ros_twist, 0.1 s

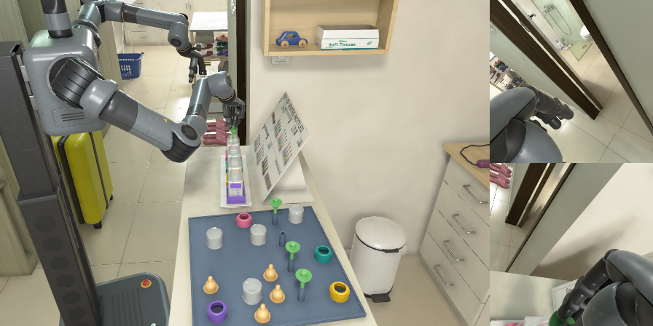R 576 100 1015, -2 -2 -100, 75 66 -3, 6, tips 17 32 124, 24 53 125, 6 57 125, -14 43 56. L 518 424 1119, 0 0 -100, -64 -77 0, 96, tips 17 13 122, 29 -106 123, 6 -107 125, -18 -107 121. Camera 168 -1184 1627, 29 81 -51, 94 -34 0

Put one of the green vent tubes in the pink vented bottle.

right_twist: {linear: {x: 0.003, y: -0.001, z: -0.075}, angular: {x: 0.00, y: 0.00, z: 0.00}}
right_gripper: {position: 0.000}
right_thumb: {thumb_x: 0.000, thumb_y: 0.000, thumb_z: 0.000}
right_index: {index_x: 0.000, index_y: 0.000, index_z: 0.000}
right_middle: {middle_x: 0.000, middle_y: 0.000, middle_z: 0.000}
right_ring: {ring_x: 0.000, ring_y: 0.000, ring_z: 0.000}
left_twist: {linear: {x: 0.000, y: 0.000, z: 0.000}, angular: {x: 0.00, y: 0.00, z: 0.00}}
left_gripper: {position: 0.096}
left_thumb: {thumb_x: 0.000, thumb_y: 0.000, thumb_z: 0.000}
left_index: {index_x: 0.000, index_y: 0.000, index_z: 0.000}
left_middle: {middle_x: 0.000, middle_y: 0.000, middle_z: 0.000}
left_ring: {ring_x: 0.000, ring_y: 0.000, ring_z: 0.000}
